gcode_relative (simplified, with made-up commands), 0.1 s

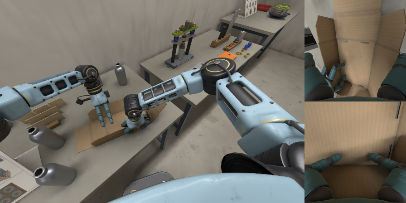R 401 -14 5, 7 3 -100, 15 -99 -2, 56, tips 19 -36 119, 19 36 119, -19 37 119, -19 -37 119. L 480 117 75, -35 -6 -94, 92 14 -35, 112, tips 19 95 112, 19 -94 113, -19 -95 113, -19 94 113. Base. Camera 122 -21 573, 59 -18 -79, -28 -96 0

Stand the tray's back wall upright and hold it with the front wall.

T1 G91 G1 X0.0 Y0.0 Z0.0 A0.0 B0.0 C0.0 S63.3
T2 G91 G1 X-7.0 Y-0.9 Z-1.6 A0.5 B-2.6 C0.0 S111.7
